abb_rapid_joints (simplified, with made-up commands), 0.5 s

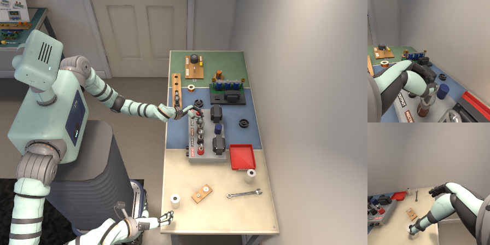R joints -12 61 12 127 83 -47 74, 409 -309 268, 28 77 -57, 94 -34 0, 81, tips 13 -10 103, 18 89 104, 3 90 105. L joints 22 10 -19 98 -9 -78 143, 585 191 173, 81 -30 -51, -34 -94 1, 10, tips 18 -30 102, 17 -50 104, 3 -56 105. Torso joints 327. Base. Camera 498 -658 1262, 0 60 -80, 100 0 0
T_ROB_R: MoveAbsJ [-11.7,61.3,11.7,126.6,82.8,-47.0,74.0], v10, fine, tool0;
T_ROB_R: g_MoveTo 80.6;
T_ROB_R: Set_thumb [12.7,-10.4,103.3];
T_ROB_R: Set_index [17.8,89.0,104.3];
T_ROB_R: Set_middle [3.4,89.6,105.3];
T_ROB_L: MoveAbsJ [22.0,10.4,-18.5,98.2,-9.3,-78.4,143.3], v10, fine, tool0;
T_ROB_L: g_MoveTo 10.3;
T_ROB_L: Set_thumb [17.6,-30.4,102.3];
T_ROB_L: Set_index [17.5,-50.3,104.3];
T_ROB_L: Set_middle [3.3,-56.4,105.2];
Set_torso [327.3];
Set_base [0.0,0.0,0.0];

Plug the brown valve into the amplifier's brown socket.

T_ROB_R: Set_thumb [12.6,-10.3,103.3];
T_ROB_L: MoveAbsJ [21.9,10.4,-18.6,98.0,-9.4,-78.3,143.4], v10, fine, tool0;
T_ROB_L: g_MoveTo 51.3;
T_ROB_L: Set_thumb [12.7,-7.1,104.3];
T_ROB_L: Set_index [17.5,-71.3,105.4];
T_ROB_L: Set_middle [3.3,-71.4,105.2];
